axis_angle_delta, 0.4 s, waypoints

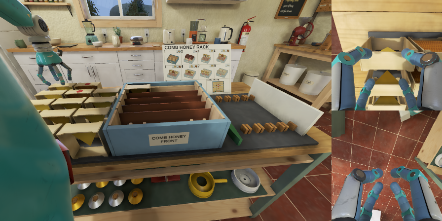R 316 -424 213, 2 -2 -100, 92 38 1, 22, tips 0 -18 123, 18 0 123, 0 18 123, -18 0 123. L 171 817 144, -1 -1 -100, 99 12 -1, 68, tips 0 41 123, 40 0 123, 0 -41 123, -41 0 123. Base. Head 46 34. Camera 137 63 358, 58 59 -56, 72 -70 0

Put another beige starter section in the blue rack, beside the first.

right position: 0.0 0.0 0.0; rotation: -0.02 0.99 0.13 0.1; gripper: 2.2; thumb: 0.0 -0.1 0.0; index: 0.1 0.0 0.0; middle: 0.0 0.0 0.0; ring: 0.0 0.0 0.0
left position: 0.3 0.2 -2.2; rotation: 0.00 0.05 -1.00 0.5; gripper: 6.8; thumb: 0.0 0.0 0.0; index: 0.0 0.0 0.0; middle: 0.0 0.0 0.0; ring: 0.0 0.0 0.0
base: 0.0 0.0 0.0
head: -0.1 0.0
